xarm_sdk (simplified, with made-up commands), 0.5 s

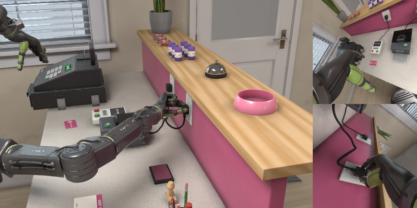R 626 -577 185, 77 -62 -14, 63 75 20, 13, tips 17 31 124, 25 70 127, 6 48 120, -10 43 56, -22 42 51. L 354 -71 363, 0 0 -100, -100 0 0, 96, tips 15 12 123, 21 -106 124, 4 -106 125, -13 -107 122, -28 -104 102. Camera -418 -1146 697, 77 51 -39, 54 -84 -3
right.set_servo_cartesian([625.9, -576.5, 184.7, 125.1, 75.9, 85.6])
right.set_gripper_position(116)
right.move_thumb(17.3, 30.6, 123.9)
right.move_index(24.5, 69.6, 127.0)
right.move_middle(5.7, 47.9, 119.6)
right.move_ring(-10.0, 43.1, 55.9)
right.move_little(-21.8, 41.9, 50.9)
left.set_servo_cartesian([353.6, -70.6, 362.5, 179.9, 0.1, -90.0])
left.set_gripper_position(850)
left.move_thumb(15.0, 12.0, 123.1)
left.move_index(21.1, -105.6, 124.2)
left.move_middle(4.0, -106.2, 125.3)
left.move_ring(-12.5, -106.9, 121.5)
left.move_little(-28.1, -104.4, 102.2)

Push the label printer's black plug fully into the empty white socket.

right.set_servo_cartesian([626.8, -575.4, 185.0, 124.9, 76.0, 85.4])
right.set_gripper_position(560)
right.move_thumb(15.4, 3.7, 123.2)
right.move_index(23.5, 88.7, 124.9)
right.move_middle(6.3, 84.2, 124.2)
right.move_ring(-10.0, 42.5, 60.1)
right.move_little(-21.8, 41.3, 54.5)
left.set_servo_cartesian([353.9, -70.0, 362.5, 180.0, 0.1, -90.0])
